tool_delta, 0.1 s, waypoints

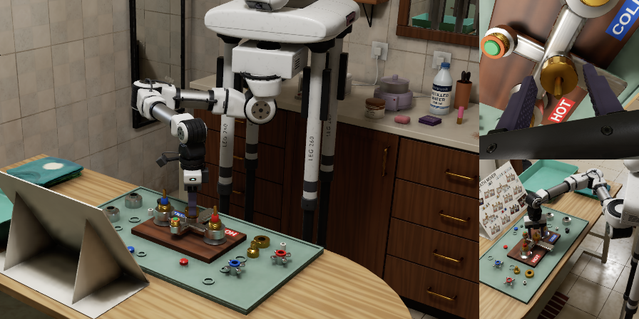R -108 834 1756, 1 100 0, -10 0 100, 52. Base. Camera 935, 1 36 93, 100 -3 0

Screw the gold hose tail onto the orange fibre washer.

R498499463500500489496 B500500500
